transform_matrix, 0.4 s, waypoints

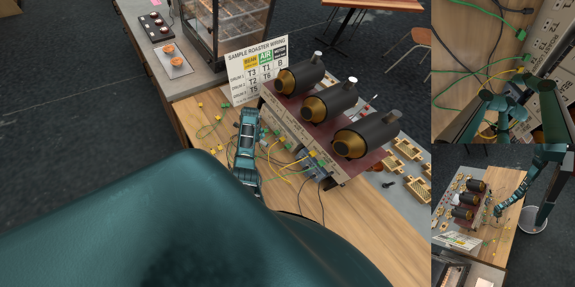R 473 334 104, 63 -19 -75, 72 -22 66, 42, tips 0 29 106, 26 15 152, -26 15 152. Base. Head 61 60. Camera 62 57 852, 24 43 -87, 87 -49 0
matrix: 0.294 0.716 0.633 0.473 0.956 -0.225 -0.190 0.334 0.006 0.661 -0.750 0.104; gripper: 0.042; thumb: 0.000 0.029 0.106; index: 0.026 0.015 0.152; middle: -0.026 0.015 0.152
base: 0.000 0.000 0.000
head: 1.059 1.052

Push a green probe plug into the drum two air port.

matrix: 0.294 0.716 0.632 0.473 0.956 -0.224 -0.191 0.335 0.005 0.661 -0.751 0.104
base: 0.107 0.009 0.168
